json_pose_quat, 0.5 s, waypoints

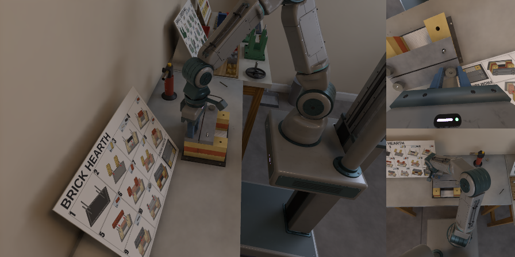R 465 155 117, 0 0 -100, 22 98 0, 33. Base. Camera 397 753 683, 8 -73 -68, -98 -17 6
{"arm": {"position": [0.465, 0.155, 0.117], "rotation": [0.001, -0.111, -0.994, 0.001], "gripper": 0.033}, "base": [0.000, 0.000, 0.000]}

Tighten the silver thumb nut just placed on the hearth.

{"arm": {"position": [0.464, 0.155, 0.116], "gripper": 0.013}}
